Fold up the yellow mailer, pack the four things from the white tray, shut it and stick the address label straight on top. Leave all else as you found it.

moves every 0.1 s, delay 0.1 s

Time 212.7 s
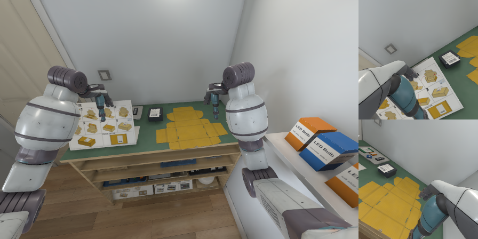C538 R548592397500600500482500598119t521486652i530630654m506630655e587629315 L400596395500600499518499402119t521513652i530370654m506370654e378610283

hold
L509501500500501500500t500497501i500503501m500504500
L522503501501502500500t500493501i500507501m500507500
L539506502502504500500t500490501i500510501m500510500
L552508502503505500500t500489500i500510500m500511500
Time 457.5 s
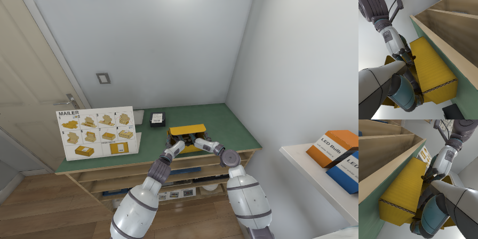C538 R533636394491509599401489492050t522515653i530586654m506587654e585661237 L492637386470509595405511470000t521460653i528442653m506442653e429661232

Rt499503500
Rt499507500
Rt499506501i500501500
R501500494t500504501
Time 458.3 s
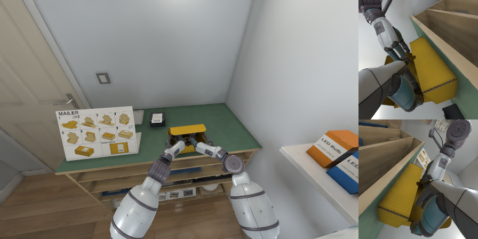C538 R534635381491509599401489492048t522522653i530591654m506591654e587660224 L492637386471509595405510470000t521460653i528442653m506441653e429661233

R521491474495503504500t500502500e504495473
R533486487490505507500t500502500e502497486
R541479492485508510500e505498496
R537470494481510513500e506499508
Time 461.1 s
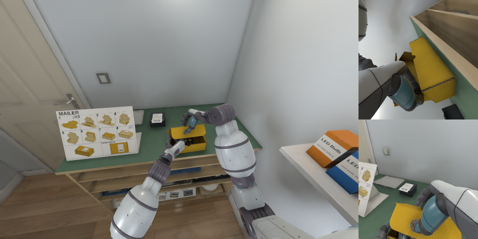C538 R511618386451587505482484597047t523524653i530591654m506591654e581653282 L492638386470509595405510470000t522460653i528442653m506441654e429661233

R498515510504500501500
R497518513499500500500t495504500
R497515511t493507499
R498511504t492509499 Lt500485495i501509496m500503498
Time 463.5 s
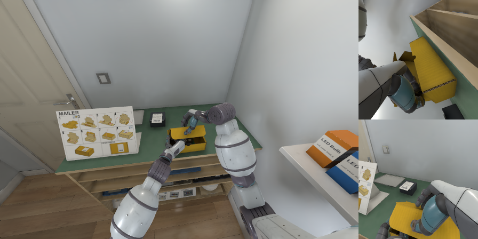C538 R512617384453588498482493598044t522526653i530588654m506592655e581651286 L492637386470509595405511470010t522467653i529439654m506435653e429661232

Rt500498500 Li501483500m500487501
Ri500501500m500499500 Lt499502500
Lt499500500
Rt499500500 Lt500498500
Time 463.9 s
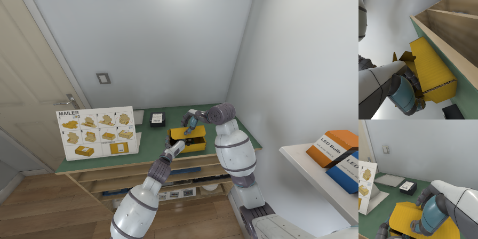C538 R512617384453588498482493598046t522524653i530590655m506591654e581651286 L492637386471509595405511470029t521471653i530423654m506422654e429661233

Rt499502500i500499500m500499500 Lt500497500
L502500493t500496500
L507498476
Rt500501500 L508496461t500497500
L501496454t500497499
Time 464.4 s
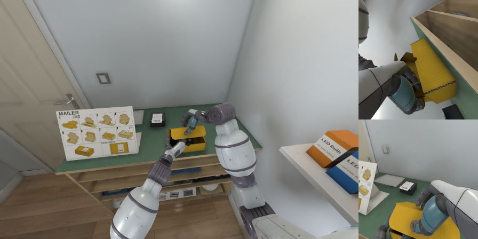C538 R512617384453588497482493598045t522524653i530589654m506591655e581651286 L494637380471510595405511470026t521469653i530422654m506422654e430662225

Rt499500500i500501500 L489496460499501497500
Rt499499500 L475497475496503490500t500498500
L461498488492505483500
Ri500501500 L449499493488507476500
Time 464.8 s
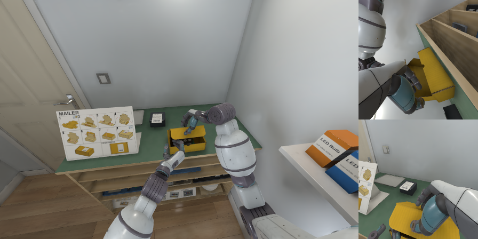C538 R512617384453588498483493598045t522524653i530590655m506591655e581651287 L488636366475516595406518472024t521466653i530422654m506422654e417659215

Rt499501500 L443498493486508473500t500498500
Rt499502500i500499500 L445497495485509473500t500498500
Rt500504500i500498500m500499500 L451495499485509476500t500497500e420451506
Ri500497500m500498500 L467492512485509482500e436454525
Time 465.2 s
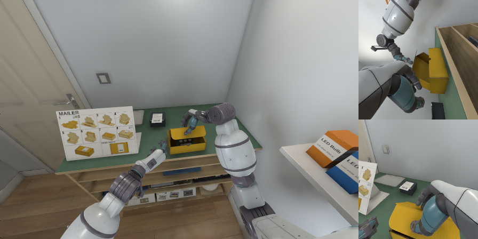C538 R512617384453588498482493598046t521524653i530590655m506591655e581651287 L468636363496540591415546476022t521464653i530422654m506422654e384643215

Rt500502500i500499500 L486488526485510489500e452459546
L499486535486511493500e463461560
Rt500500499 L505485539486511496500e476466564
Rt499500500 L508485540485511498500e492476564
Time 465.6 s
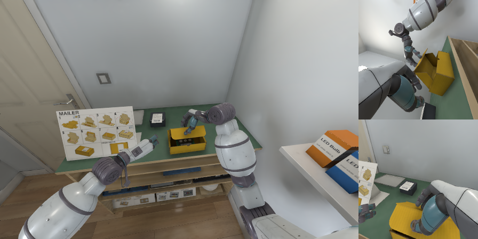C538 R512617384453588498482493598044t522525654i530588655m506590655e581651286 L463632372515557581419554477020t522462653i530422654m506422654e368628235

Rt499500500i500501500 L511482542485512499500e510489563
L515483545484512501500e530501565
L519484548483512503500e541502572
L523486550482511507500e544492579
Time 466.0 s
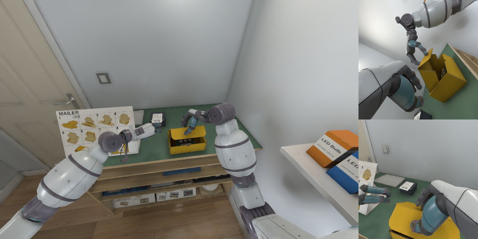C538 R512617384453588498483493598044t522525653i530589655m506590655e582650287 L469626389527572563416550479020t522462653i530422654m506422654e378626263

L525491549482510512500e545480582
L527495548483508517500e544466582
Rt500501500i500501500m500501500 L530503546483507519500e544458577
L532511545485507519500
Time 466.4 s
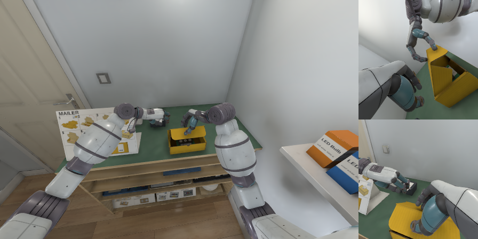C538 R512617384453588498483493598045t522524653i530589655m506589655e581650286 L479624408520590540406529482020t522462653i530422654m506422654e396614296

L533527534489506512500
Rt499501500i500501500m500501500 L531542522495504503500
L527553510499502497500
L523551505502501494500
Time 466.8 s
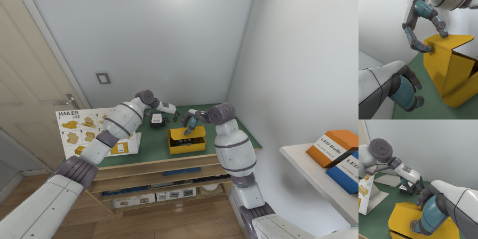C538 R512617384453588497483494598045t523525654i530590655m506591655e581651286 L491637420512596525402515487020t521462653i530422654m506422654e413610308

L518537500502501494500
Rt499501499 L512522495502500495500
L507509492502500496500
Rt499502499 L505507489501501497500
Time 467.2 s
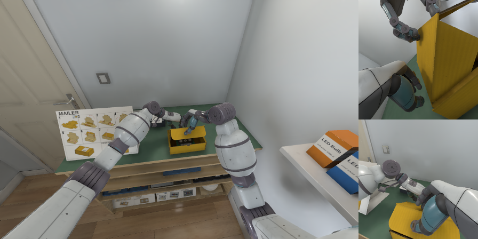C538 R512616384453588498483493598046t521525653i530591655m506591655e581650286 L499649420519594527403523489020t521462653i530422654m506422654e417617305

L504506492501501498500
hold
Rt500501500
hold
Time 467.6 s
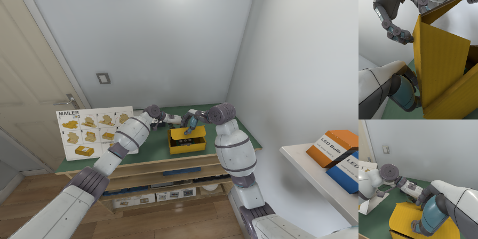C538 R512616384453588498483493598045t521525653i530591655m506591655e581651286 L501651417521594528404525490020t521462653i530422654m506422654e417619304

hold
Rt499501501
R500502501501500501500
R502504501505501501500
R503507501509502501500
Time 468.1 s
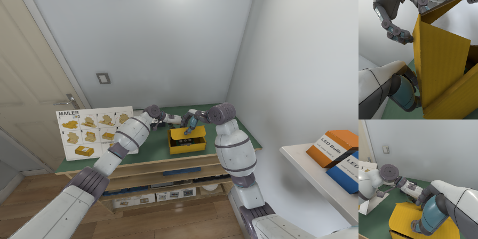C538 R512617384452588498483492598045t521525654i530591655m506591655e582651285 L501651417521594528404525490020t521462653i530422654m506422654e417619303

R504508500511502502500
R504510501512502502500
R503514502513501502500t498501499
R501517503512500502500
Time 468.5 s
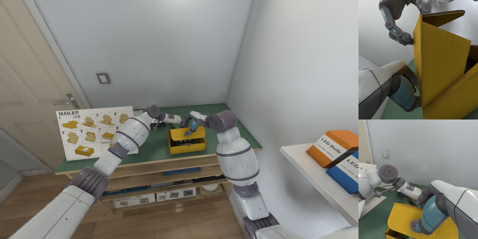C538 R513620385451586513485477596045t522525654i530591655m506591655e583655274 L501651417521594528404525490020t521462653i530422654m506422654e417619304

R499517505508500502500t498502499 Li500499500
R499515505506500501500 Li500499501
R500517501509500501500t497503500
R501517497511501502500e498509464
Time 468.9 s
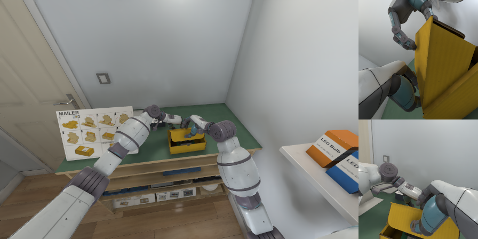C538 R513625386449583522485467593046t522524653i530591655m506591655e584658265 L501651417521594528404525490020t521462653i530421655m506422654e417619304

R501512496508501502500e496507473
L500500500500500500500
R499502501501500500500t498503499
Rm500498499 Li500501499
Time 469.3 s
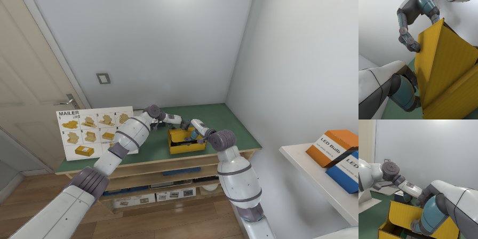C538 R513629385448580529487458590046t521525653i530591655m506592655e583660258 L501651418521594527404525490021t521462653i530421655m506422654e417619304

hold
R500504500501500500500t498503500
R502510496503499500500m500497500
R503515492501499500500
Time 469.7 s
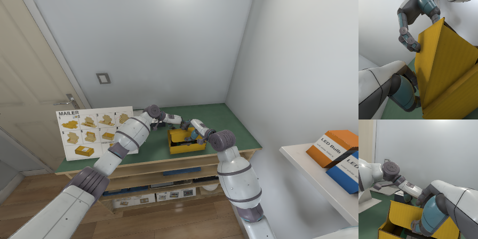C538 R513629385448580530486457589046t521525653i530591655m506592654e584660256 L501651417522594527404525490020t521462653i530422654m506422654e417619304

R503511490493499499500t498504500
R502504491483500498500t499505499m499495499 Li500499500
R501498492478500497500t500506499
R500500492478500496500t501504499m499492498
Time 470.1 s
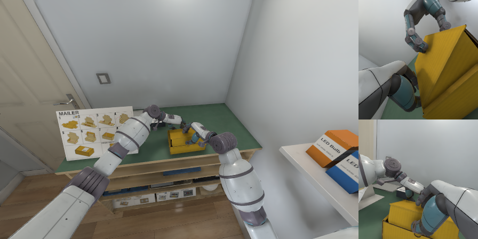C538 R514632381449584519485469594047t519526653i530591655m506595655e585659260 L501651417521594527404525490020t521462653i530422654m506422654e417619304

R500504493481500497500m500492498
R500509496485500497500t501503500m500492498
R501510497t501499500m500495499
R501508498499499500500t501497501 Li500501500
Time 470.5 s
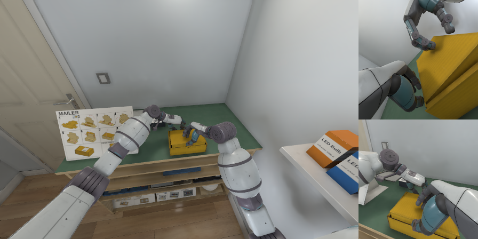C538 R514634377453588499484493599040t520529653i530591655m506588653e585657268 L501651417521594527404525490021t521462653i530421654m506422654e417619303

R501508498m500499500
R500507498502500500500m500500501
R500505499m500501501
Rm500502501
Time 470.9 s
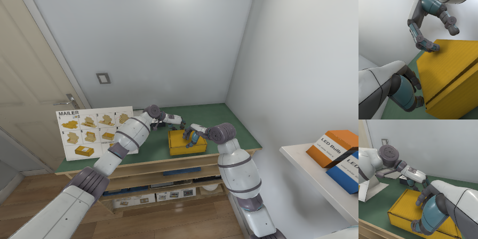C538 R515637377453588500484491598043t521526653i530591655m506587654e586657265 L501651417521594527404525490020t521462653i530422654m506422654e417619304

Rm500502501 L500500500
Rm500503501
Rm500504501
R500503500
R499504501m500505501
hold
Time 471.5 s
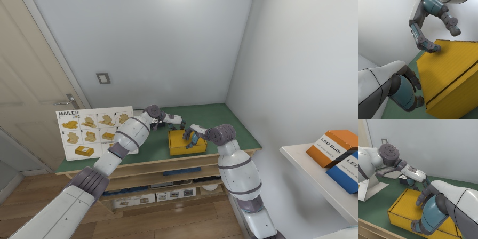C538 R515638376453588500484491598044t521525654i530591655m506589654e586658265 L501651417521594527404525490020t521462653i530422654m506422654e417619304

R500501501m500504502
Rm500504502
Rm500505502
hold
R499503501m499505501
R499504501
hold
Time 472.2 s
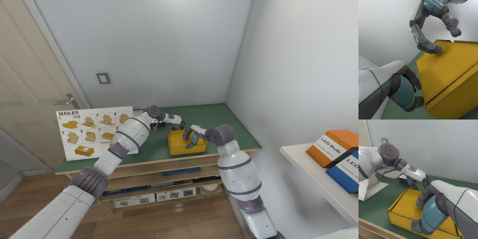C538 R515638377453588501484491598044t521525654i530591655m506590654e586658264 L501651417521594527404525490020t521462653i530422654m506422654e417619304

R500504501
hold
hold
R500497500t500504500i500498500m500501501 L503495503500502500500
R500491499t500506500i500495500m500497501 L505489506500504500500
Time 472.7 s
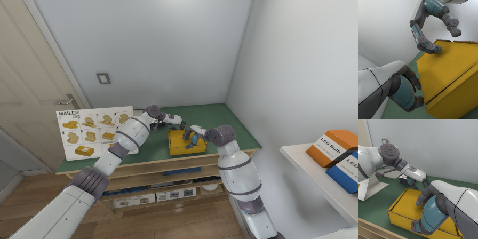C538 R515638377453588501484490598044t521526654i530591655m506591654e586658264 L501651417522594527404525490020t521462653i530422654m506422654e418618304

R500486499500500500500t500506500m500495500 L499479507500502504500
R501484498501500500500i500495500m500494500 L487474504499499508500
R504484498t500500499i500499500m500498500 L473470500498497512500
R508485499t501505499i500497500m500499500e502497507 L462471497498496514500
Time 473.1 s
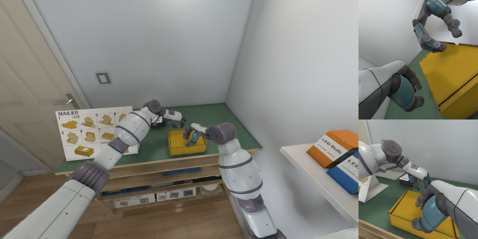C538 R515633375453588502484490598033t521532654i530585655m506586655e586657267 L498642419515595526402518492020t521462653i530422654m506422654e414611308

R511483500t500501500i500499500m500498500 L457478495498496514500
R512483501t500502500i500498500 L459488494498497511500e473482499
R508489501t500506499i500495499m500496499 L473495496498499507500
Rt500499500i500499500m500499500
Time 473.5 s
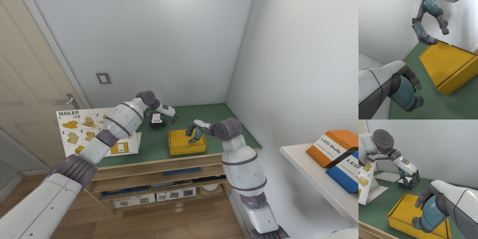C538 R519626376453588502484490598029t521534653i530583655m506584655e588655270 L481635417497597525401500486020t521462653i530422654m506422654e404604308

R500501500i500501500
hold
hold
hold
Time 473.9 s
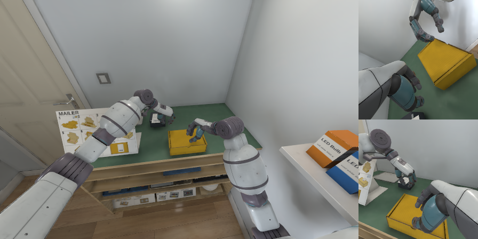C538 R519626376453588501484490598029t521533653i530583654m506583655e588655270 L480634417496597524401499487020t521462653i530422654m506422654e404603309

Lt500501500i500497501
Lt500512502i499484503m500507495
Lt500528503i496466503m501522472
Lt500543500i494461500m502521454
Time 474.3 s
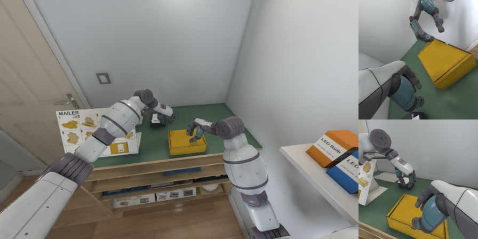C538 R519626376453588501484490598029t521533653i530583654m506583655e588655270 L480634417496597524401499487030t521469655i529412657m506427650e405603309

Lt500535497i493467495m501511453
Lt500524495i497481495m500503472
Lt500511497i498491497m501501486
Lm501501493
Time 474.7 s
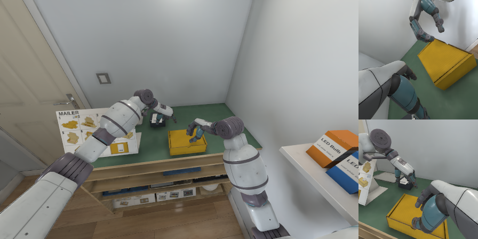C538 R519626376453588501484490598029t521533653i530583654m506583655e588655270 L480634417496597524401499487081t521510653i522372653m507445598e405603309

Lm501500496
hold
hold
R501501509497495503500 L498495500500495496500t500494502i500508502
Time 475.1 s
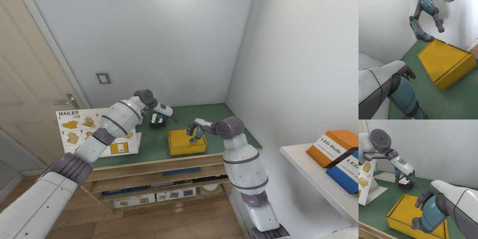C538 R519626376453588501484490598029t521533653i530583654m506583655e588655270 L480634417496597524401499487086t521514652i522371653m508446593e405603309

R502502519493490506500 L495488501499489491500t500491502i500511502
R503503530490485509500 L492483502498483486500t500488501i500513501
R504504535488481511500 L492480503497480484500t500489500i500511500
R505504536490480512500e496481545 L491479502497478483500t500490499i500510500
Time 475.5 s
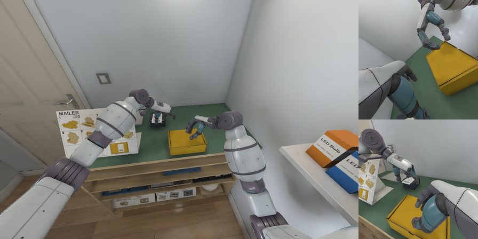C538 R520627385445581480465499594029t521533653i530583654m506583655e589650283 L478628417507597521407514466065t522501654i522386654m508446593e401608304

R506502534494480511500e494481541 L491476502498478482500t500491500i500510500
R510501527503481508500e497484531 L491478501498478482500t500490500i500511500
R514499522512481506500 L490477501498478482500t500490500i500511500
R516500518517482506500 L492477500498478482500t500489500i500511500
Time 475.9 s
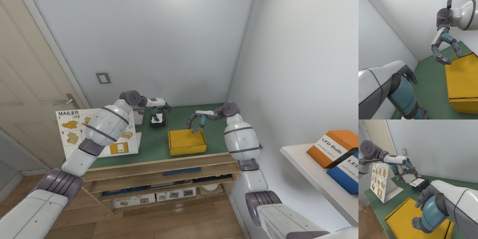C538 R524627396444575465440492580029t521533653i530583654m506583655e588643297 L475618418524594523428533439046t522489653i522399654m508446593e397614296

R517500517519483506500 L492478500499478482500t500490500i500511500
R518499516520483505500 L492479500499478483500t500490500i501511500
R518500516520483505500 L491482499500478484500t500491500i501511500
R516500515519484505500 L490491496504479488500t500490500i500504500
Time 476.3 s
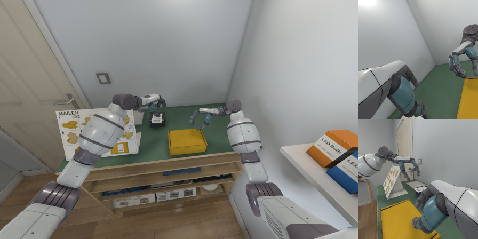C538 R531627403445579473424467557029t521533653i530583654m506583655e590638303 L472609418538587531460545420027t522477653i523413655m509446593e397622289

R513501512516486504500 L488502492508479492500t500491500i500504500
R508500507510492502500 L486514487513478498500t500496499i500507499m500500499
L485520484517478502500t500501500i500501500m499500500
L485525482519478504500t500499500i500499500m500500501
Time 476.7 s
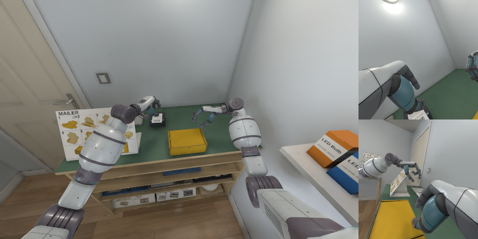C538 R535627407445581479420456541029t521533653i530583654m506583655e590635307 L466612415530578554488560421017t522470653i523419654m508446592e404639273

L485526483519478505500t500494499i500504499m500500499
L486526485517479505500t501485497i502514497m501500496e559543447
L488523487515482505500t500499500i500499500m501500500e551531456
L493514492510488504500m500500502e533517473
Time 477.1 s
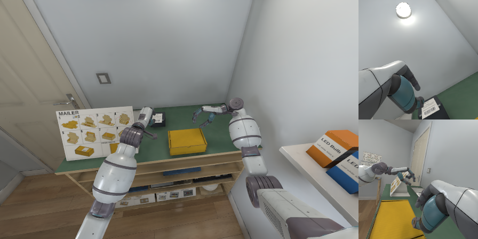C538 R535627407445581479420457541029t521533653i530583654m506583655e590635307 L459621410509564577504577436005t522461651i524426653m509446590e424655253

R499501500500499500500 L498508497e517507489
Le507501499
R500501501 Li500499501
hold
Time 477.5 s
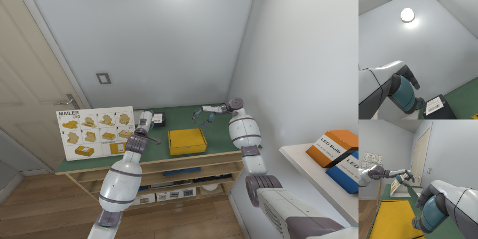C538 R535627407445581478419457540029t521533653i530583654m506583655e590635307 L458623409504561579506579439015t521467653i523417654m509446593e429657250

hold
hold
R500499500
hold
hold
